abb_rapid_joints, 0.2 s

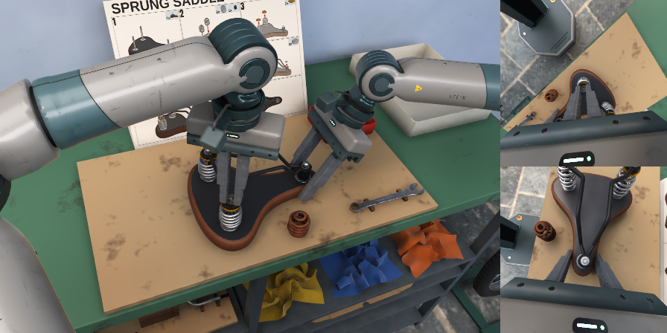R joints 96 47 -95 109 -73 66 -31, 578 -140 33, 0 43 -90, 100 -1 0, 55. L joints 102 21 -83 107 105 -98 -125, 519 29 130, 0 0 -100, 55 84 0, 12. Torso joints 591. Base. Camera 109 207 676, 61 -31 -73, -38 -92 8
T_ROB_R: MoveAbsJ [96.4,46.8,-95.2,108.7,-73.4,66.2,-31.0], vmax, fine, tool0;
T_ROB_R: g_MoveTo 54.9;
T_ROB_L: MoveAbsJ [102.4,20.7,-82.7,106.9,104.6,-97.7,-125.3], vmax, fine, tool0;
T_ROB_L: g_MoveTo 11.7;
Set_torso [590.7];
Set_base [0.0,0.0,0.0];

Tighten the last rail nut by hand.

T_ROB_R: MoveAbsJ [96.4,46.8,-95.2,108.5,-73.3,66.3,-31.2], vmax, fine, tool0;
T_ROB_R: g_MoveTo 44.9;
T_ROB_L: MoveAbsJ [102.1,20.5,-82.5,106.8,104.4,-97.9,-129.2], vmax, fine, tool0;
T_ROB_L: g_MoveTo 0.0;
Set_base [0.0,0.1,0.0];
